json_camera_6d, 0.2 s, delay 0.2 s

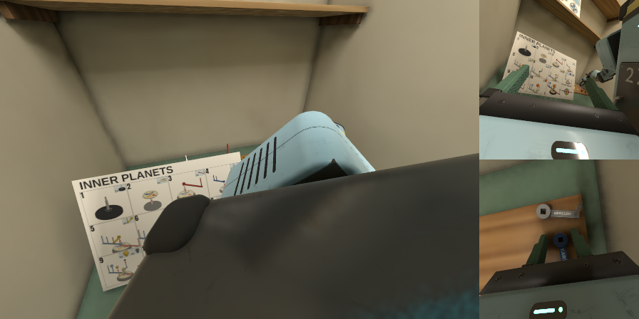R 334 -56 943, -14 45 88, 94 -21 26, 45. L -183 329 179, 2 -80 59, 98 -10 -16, 110. Base. Head -80 37. Camera 551, 0 -80 -60
{"right": {"position": [0.334, -0.056, 0.943], "rotation": [-0.299, -0.869, 0.395, 0.944, -0.208, 0.256], "gripper": 0.045}, "left": {"position": [-0.183, 0.329, 0.179], "rotation": [-0.189, -0.587, -0.787, 0.982, -0.097, -0.163], "gripper": 0.110}, "base": [0.000, 0.000, 0.000], "head": [-1.390, 0.637]}

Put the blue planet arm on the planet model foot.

{"right": {"position": [0.334, -0.053, 0.945], "rotation": [-0.299, -0.869, 0.395, 0.944, -0.209, 0.255], "gripper": 0.005}, "left": {"position": [-0.183, 0.329, 0.179], "rotation": [-0.189, -0.587, -0.787, 0.982, -0.097, -0.163], "gripper": 0.110}, "base": [0.000, 0.000, 0.000], "head": [-1.390, 0.637]}
